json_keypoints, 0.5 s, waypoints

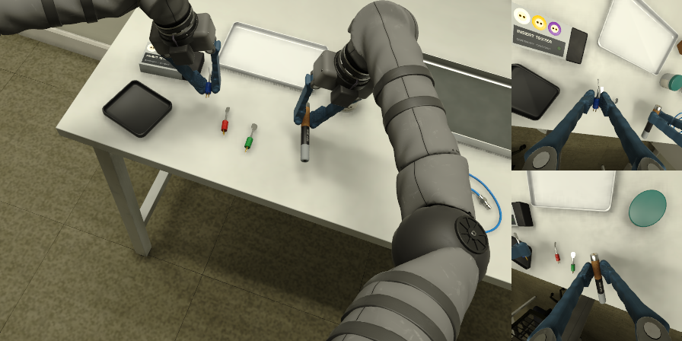R 666 -103 73, -5 30 -95, 38 -87 -30, 14. L 647 92 77, 17 -23 -96, 33 -90 27, 10. Camera 111 -200 829, 47 15 -87, 42 -91 6
{"right": {"points": [671.8, -139.1, 187.2, 659.5, -87.8, 78.0, 672.5, -117.6, 67.9]}, "left": {"points": [626.5, 119.5, 192.0, 651.5, 78.7, 81.0, 641.6, 105.7, 72.8]}}

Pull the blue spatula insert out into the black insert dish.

{"right": {"points": [670.4, -119.0, 174.6, 664.9, -99.9, 55.8, 672.3, -118.5, 54.2]}, "left": {"points": [576.4, 198.3, 178.1, 585.3, 182.3, 59.1, 577.8, 200.9, 57.7]}}
